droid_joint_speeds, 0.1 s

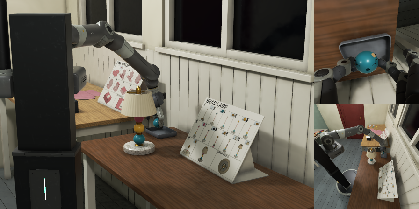R joints 16 85 -29 51 29 44 -77, 731 -374 77, 19 -15 -97, 93 35 12, 52, tips 0 -39 176, 30 95 176, 0 36 178, -30 95 176. Torso joints 904. Base. Camera -1759 -474 749, 97 4 -23, 4 -100 0

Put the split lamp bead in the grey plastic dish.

[0.03, 0.19, -0.04, -0.28, -0.05, 0.09, 0.10, 0.76, 0.000, 0.000, 0.000, 0.000, 0.000, 0.000, 0.000, 0.000, 0.000, 0.000, 0.000, 0.000, -0.001, 0.000, 0.000, 0.00]
